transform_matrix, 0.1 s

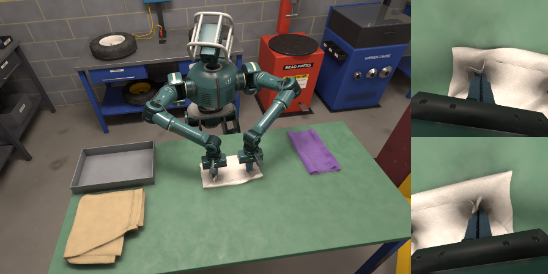R 495 -101 837, 0 1 -100, -6 -100 -1, 2. L 502 69 839, 1 0 -100, -7 -100 0, 2. Base. Camera 1258 -248 1823, -72 11 -69, 19 98 -5
right matrix: 0.998 -0.058 0.002 0.495 -0.058 -0.998 0.014 -0.101 0.001 -0.014 -1.000 0.837; gripper: 0.002
left matrix: 0.997 -0.070 0.011 0.502 -0.070 -0.998 0.003 0.069 0.010 -0.004 -1.000 0.839; gripper: 0.002
base: 0.000 0.000 0.000

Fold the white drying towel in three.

right matrix: 0.998 -0.057 0.002 0.495 -0.057 -0.998 0.014 -0.101 0.002 -0.014 -1.000 0.833; gripper: 0.000
left matrix: 0.997 -0.071 0.011 0.502 -0.071 -0.998 0.003 0.069 0.011 -0.004 -1.000 0.838; gripper: 0.000
